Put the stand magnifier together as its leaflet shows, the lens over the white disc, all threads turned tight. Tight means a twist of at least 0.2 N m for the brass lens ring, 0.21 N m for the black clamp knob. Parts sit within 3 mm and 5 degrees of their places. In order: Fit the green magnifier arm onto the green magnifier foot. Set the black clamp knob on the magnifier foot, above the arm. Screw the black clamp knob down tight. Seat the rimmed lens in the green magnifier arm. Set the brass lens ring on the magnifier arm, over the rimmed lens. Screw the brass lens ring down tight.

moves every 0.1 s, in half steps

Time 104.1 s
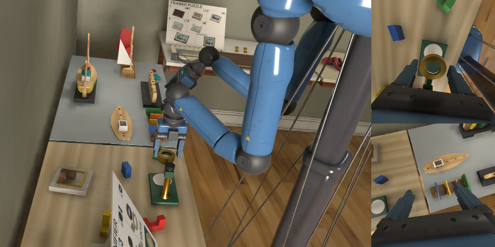C529 R509669599445583511499486599094e615646574 L516692531500600500596500528069e572645475

L500500500500434500500
hold
hold
hold
L500500500500510500460
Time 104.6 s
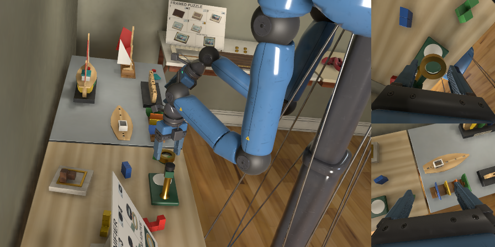C529 R509669599445583511499486599094e615646574 L516692531500600500584500554069e571645475

L500500500500524500460
L500500500500560500460
L500498500500596500500
L500498500500612500500
L500500500500616500460
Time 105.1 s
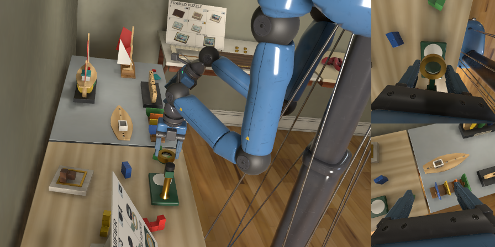C529 R509669599445583511499486599094e615646574 L516692531500600500599500490058e571646475

L500500500500616500490
L500500500500614500490
L500500500500614500490
L500500500500616500500
L500500500500616500500
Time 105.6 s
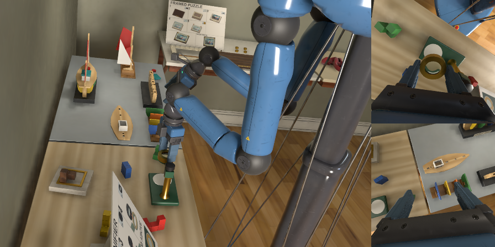C529 R509669599445583511499486599094e615646574 L516692531500600500535500406058e572645475

L500500500500616500500
L500500500500616500500
L500500500500614500500
L500500500500614500500
L500500500500616500500
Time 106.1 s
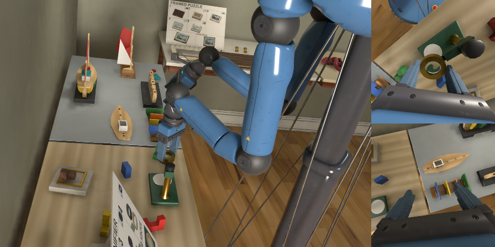C529 R509669599445583511499486599094e615646574 L516692531500600500432500427058e572645475

L500500500500616500500
L500500500500616500500
L500500500500616500500
L500500500500614500500
L500500500500614500500
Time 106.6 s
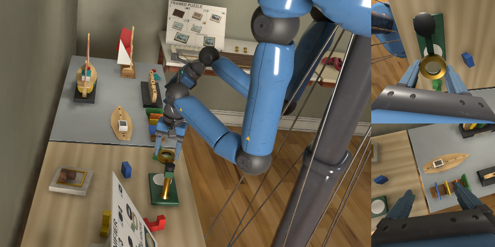C529 R509669599445583511499486599094e615646574 L516692531500600500404500529058e572645475

L500500500500616500500
L500500500500616500500
L500500500500616500500
L502500499500614500500
L502500499500614500500
